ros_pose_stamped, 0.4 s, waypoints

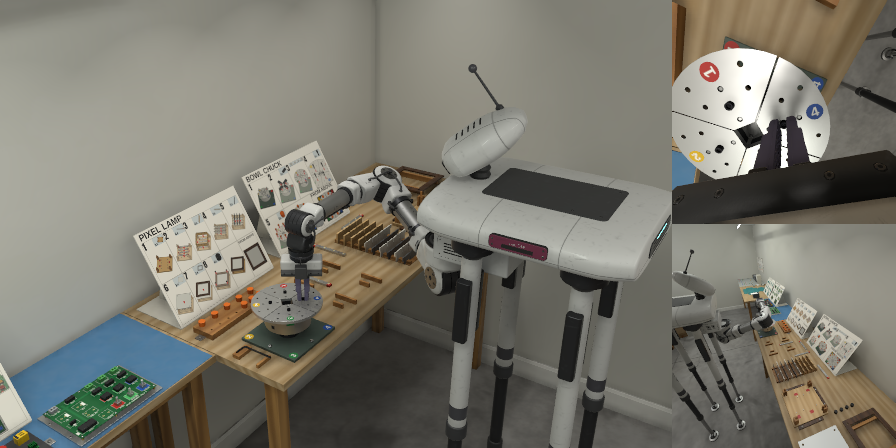R 579 206 986, 0 1 -100, -83 -56 0, 8. Base. Camera -488 1559 2063, 51 -73 -45, -82 -57 -2
pose: {position: {x: 0.5785, y: 0.2059, z: 0.9864}, orientation: {x: -0.883, y: 0.469, z: 0.002, w: 0.002}}
gripper: {position: 0.0084}
base: {forward: 0.0000, left: 0.0000, turn_left: 0.000}

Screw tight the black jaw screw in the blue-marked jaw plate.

pose: {position: {x: 0.5792, y: 0.2063, z: 0.9874}, orientation: {x: -0.791, y: 0.612, z: 0.002, w: 0.003}}
gripper: {position: 0.0228}
